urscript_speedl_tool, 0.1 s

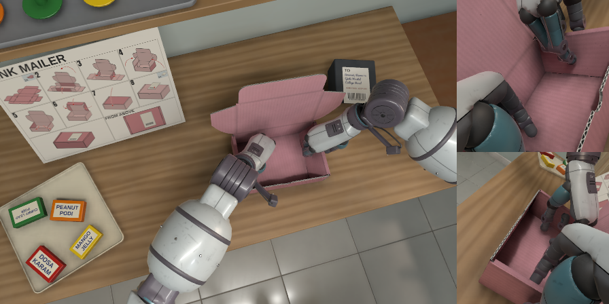R 268 953 286, 8 100 1, -98 8 -18, 14, tips 22 36 152, 23 86 155, 9 55 86. L 96 984 260, 0 100 1, -45 1 -89, 11, tips 21 -35 153, 23 -80 155, 9 -54 93. Camera 1007, 2 96 28, 100 -2 0

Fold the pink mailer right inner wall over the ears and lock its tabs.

speedl(in_tool([0.000, 0.000, 0.000, 0.00, 0.00, 0.00]), a=5) # right
rq_move(237) # right
set_thumb([0.000, 0.000, 0.000]) # right
set_index([0.000, 0.000, 0.000]) # right
set_middle([0.000, 0.000, 0.000]) # right
speedl(in_tool([0.000, 0.000, 0.000, 0.00, 0.00, 0.00]), a=5) # left
rq_move(230) # left
set_thumb([0.000, 0.000, 0.000]) # left
set_index([0.000, 0.000, 0.000]) # left
set_middle([0.000, 0.000, 0.000]) # left
